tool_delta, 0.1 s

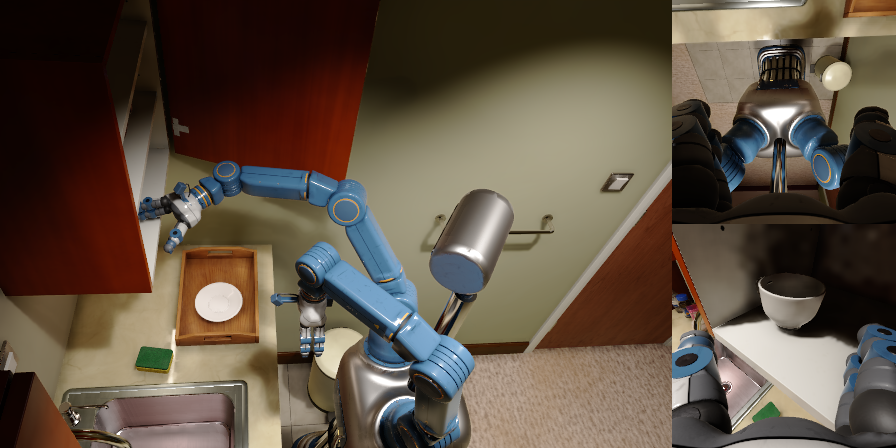R -306 1020 858, -71 18 -68, -69 -1 72, 115, tips 0 -72 116, 15 71 117, -15 71 118. L 74 1081 665, 0 100 0, -14 0 99, 115, tips 0 72 116, 15 -71 117, -15 -71 117. Camera 1532, 9 74 67, 99 -13 0

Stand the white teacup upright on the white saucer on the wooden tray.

R502508507501500500500t500500500i500500500m500500500 L499500500
